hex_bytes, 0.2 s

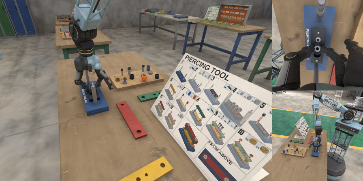R -225 402 664, -5 100 8, 91 2 41, 17, tips 0 -22 176, 30 95 176, 0 18 177, -30 95 176. Base. Camera 471, 1 54 84, 100 -1 0

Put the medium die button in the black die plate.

7EF7FB80A800800800FC1800800800800800800800800800800800800800800800
